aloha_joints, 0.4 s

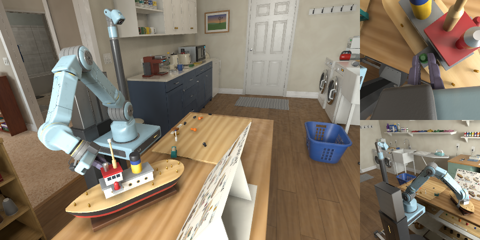R joints 78 35 9 102 25 73 -148, 344 -419 987, 61 35 -71, 49 -87 0, 13. Torso joints 505. Base. Camera 840 -836 1390, -40 83 -39, 91 41 -6
[1.353, 0.605, 0.157, 1.775, 0.438, 1.274, -2.589, 0.19, 0.505, 0.000, 0.000, 0.000]

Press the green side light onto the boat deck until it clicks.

[1.359, 0.605, 0.161, 1.774, 0.443, 1.281, -2.596, 0.33, 0.506, 0.000, 0.000, 0.000]
